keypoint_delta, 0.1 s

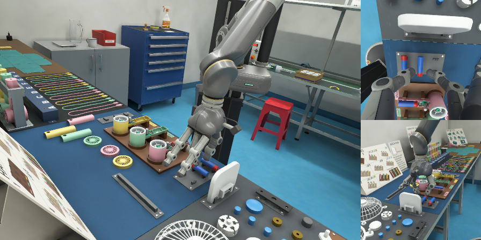R 122 434 682, 0 100 0, -71 0 -70, 27, tips 0 -26 176, 30 125 157, 0 24 178, -30 123 159. Base. Camera 502, 5 42 91, 99 -12 0

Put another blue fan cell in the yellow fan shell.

R499520499496501498502501504t500500500i500499501m500500500r500502498 B500500500
